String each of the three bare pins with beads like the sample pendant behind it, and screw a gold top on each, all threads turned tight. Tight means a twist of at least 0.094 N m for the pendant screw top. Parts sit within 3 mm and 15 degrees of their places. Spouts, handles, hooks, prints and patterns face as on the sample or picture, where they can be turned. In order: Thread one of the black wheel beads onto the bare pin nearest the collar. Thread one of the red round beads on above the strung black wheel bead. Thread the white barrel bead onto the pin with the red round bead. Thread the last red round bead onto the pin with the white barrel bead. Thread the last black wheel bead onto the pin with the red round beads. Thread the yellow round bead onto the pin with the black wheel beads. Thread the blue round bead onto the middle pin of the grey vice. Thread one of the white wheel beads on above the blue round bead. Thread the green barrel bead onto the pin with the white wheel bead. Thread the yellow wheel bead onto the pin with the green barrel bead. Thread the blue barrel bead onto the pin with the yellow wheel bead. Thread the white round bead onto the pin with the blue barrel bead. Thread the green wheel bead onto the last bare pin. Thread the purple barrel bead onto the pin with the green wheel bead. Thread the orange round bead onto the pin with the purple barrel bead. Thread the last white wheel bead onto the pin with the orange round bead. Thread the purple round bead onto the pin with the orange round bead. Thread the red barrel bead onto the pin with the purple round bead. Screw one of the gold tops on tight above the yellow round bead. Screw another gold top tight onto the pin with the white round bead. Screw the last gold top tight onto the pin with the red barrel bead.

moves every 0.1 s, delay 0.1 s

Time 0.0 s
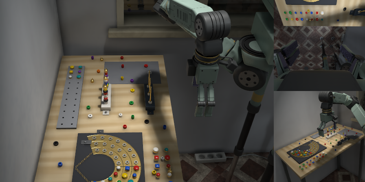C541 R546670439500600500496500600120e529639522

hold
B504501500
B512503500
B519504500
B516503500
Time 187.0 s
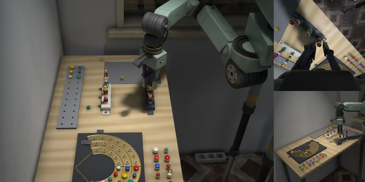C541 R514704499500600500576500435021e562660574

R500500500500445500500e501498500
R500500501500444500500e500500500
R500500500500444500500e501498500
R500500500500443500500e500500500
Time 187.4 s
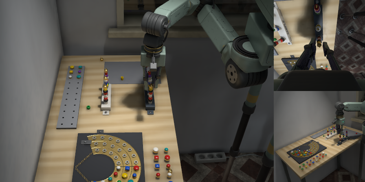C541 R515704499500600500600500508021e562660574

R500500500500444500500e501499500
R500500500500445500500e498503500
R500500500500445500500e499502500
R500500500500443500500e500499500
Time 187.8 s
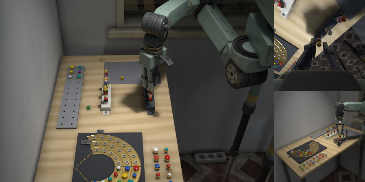C541 R514704499500600500564500577021e562660574

R500500500500445500500e499501500
R499500500500455500500e499501500
R499501500500467500478e502495499
hold
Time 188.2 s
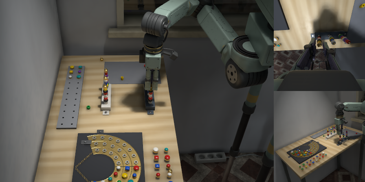C541 R514704499500600500495500600021e562661574

R501500500500500500500
R501500500500518500500e507488499
R500500500500534500500
R500500500500546500500
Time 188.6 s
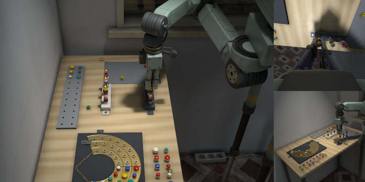C541 R514704499500600500491500600011e564657573

R500500500500552500500e507486497
R500500500500555500500e504492498
R500500500500556500500e501499500
R500500500500556500500e500501500
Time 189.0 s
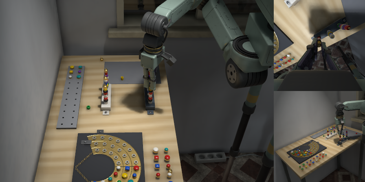C541 R514704499500600500557500582011e567651572

R500500500500557500500e501499500
R500500500500556500500e500500500
R500500500500555500500e498504501
R500500500500556500500e499501500
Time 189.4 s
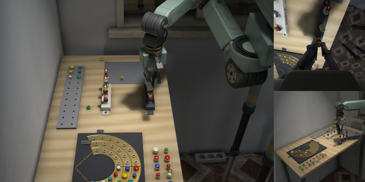C541 R515704499500600500599500517010e567650572

R500500500500556500500e498503500
R500500500501557500500e500499500
R500500500501556500500e500499500
R500500500500555500500e500500500
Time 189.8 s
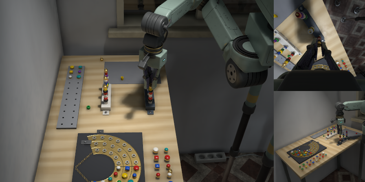C541 R515704499500600500581500441010e567652572

R500500500500555500500e501497499
R500500500500556500500e500500500
R500500500501556500500e500498499
R500500500501556500500e500499500
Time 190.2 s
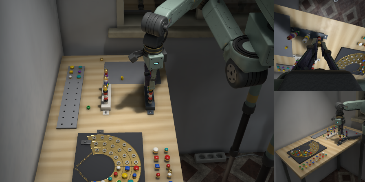C541 R514704499500600500516500401010e567651572

R500500500500556500500e500499500
R500500500500556500500e501497500
R500500500500556500500e500500500
R500500501500556500500e498505501
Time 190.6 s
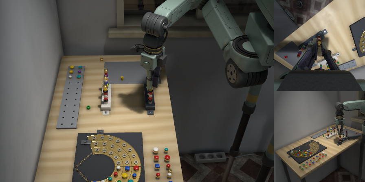C541 R514704499500600500441500420010e567650572

R500500501500555500500e500501500
R500500500500557500500
R500500500500554500500e507485496
R501500500500546500500e502495498
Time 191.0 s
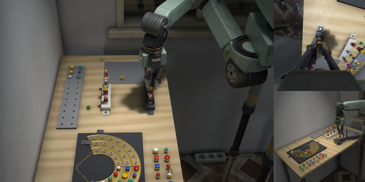C541 R514704499500600500401500485012e568649571

R500500500500534500500
R500500500500519500500
hold
hold
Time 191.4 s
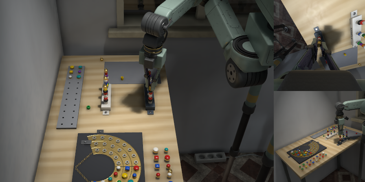C541 R514704499500600500406499534011e569646571

hold
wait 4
R500500500500500500516
R500498500
R500491500500498500500
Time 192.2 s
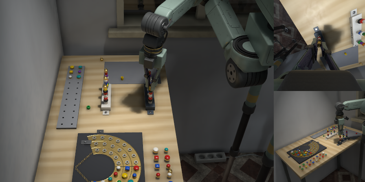C541 R514704499500600501406499535013e569646570

R499484501500496500500
R496481505500491499500
R492482512500488499500e498508503
R485487521500484500500
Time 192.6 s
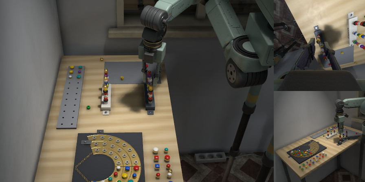C541 R513698500500600500404500527027e569645570

R480494528500482500500
R477500531500480500500
R478505531500480500500
R478508531500480500500
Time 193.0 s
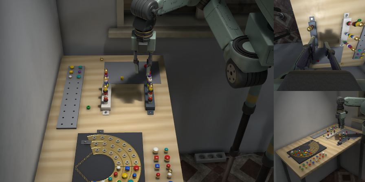C541 R505696511500600499400500501027e569652573

R478509531501481500500
R478510531501481501500e501505502
R478511531501480501500e502501501
R479510531501481501500
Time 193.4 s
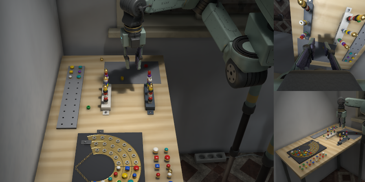C541 R496700524500600500404500474027e568658575

R479511530500481500500
R478512530500480500500e495509501
R479513530501480501500e498499499
R479512531501480501500e497500499
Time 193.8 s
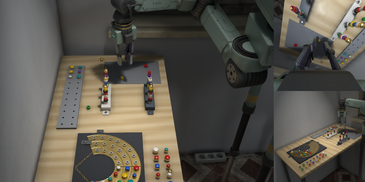C541 R487704537501600499415500448027e567661575

R479511531501481501500e493505499
R479513531500480500500
R479513529500481501500
R480513529500481501500
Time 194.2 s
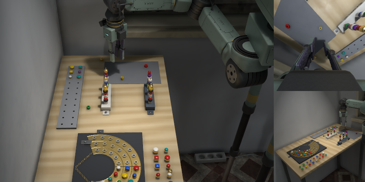C541 R478710549501600500433500426027e564663575

R479513530501480501500
R479513530501480500500
R480513530501480500500
R480513529500480501500
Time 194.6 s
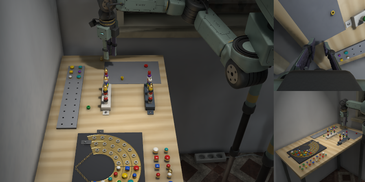C541 R470715562501600500456500410027e559668574

R480513528500481501500
R483513525501484501500
R486510519501488501500
R492506511501493501500
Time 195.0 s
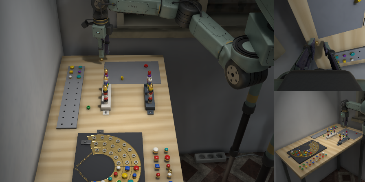C541 R462720573501600500479500402027e552671571

R496503504
R499502501
hold
hold
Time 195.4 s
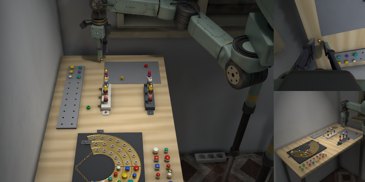C541 R461722575500600500483500401027e550672570

hold
R500507500
R501514501
R501518501
R500516500
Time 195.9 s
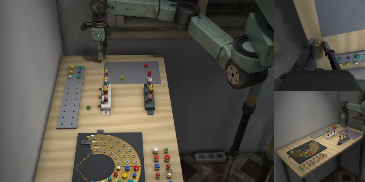C541 R461725575500600500483500401027e551673571

R500510499
R500505500
R500502500
hold
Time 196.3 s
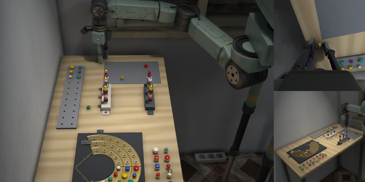C541 R461729575500600500483500401027e551676571

R500500499500500500473
R500500500
hold
hold
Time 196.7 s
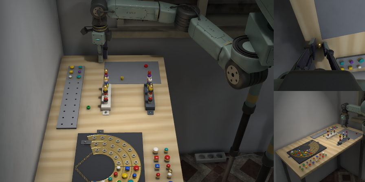C541 R461729575500600500483500401018e551676571

hold
hold
hold
hold
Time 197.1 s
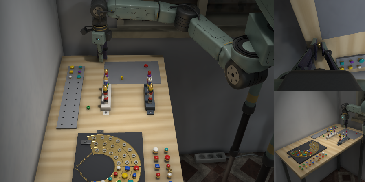C541 R461729575500600500483500401012e551676571

R502493498500497500500
R504486494500494500500
R508482489500488500500
R511484485500483499500
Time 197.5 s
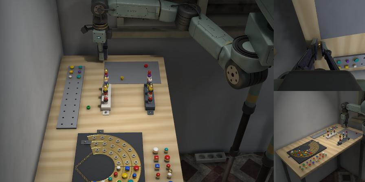C541 R462726573500600500489500401011e552674572

R513485483499480499500
R513486482499479499500
R514488482500480500500
R514487482500480500500
